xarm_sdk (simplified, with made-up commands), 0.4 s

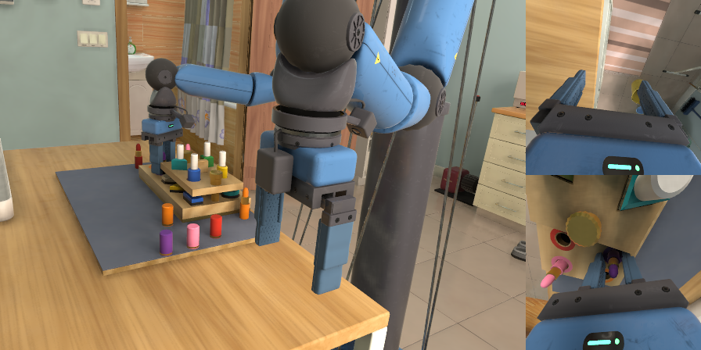R 406 -290 60, 0 0 -100, 87 50 0, 32. L 505 385 185, 0 0 -100, 0 100 0, 94. Base. Camera 761 705 409, -52 -79 -32, -85 53 7
right.set_servo_cartesian([405.6, -290.4, 59.6, -179.9, 0.0, 119.9])
right.set_gripper_position(291)
left.set_servo_cartesian([504.7, 384.7, 185.2, 180.0, 0.1, -180.0])
left.set_gripper_position(850)
base.move(0.0, 0.0, 0.0)

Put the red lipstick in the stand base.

right.set_servo_cartesian([407.8, -303.3, 115.5, -179.9, 0.1, 119.9])
left.set_servo_cartesian([504.7, 384.7, 185.3, 179.9, 0.1, -180.0])
base.move(0.1, 0.1, 0.0)
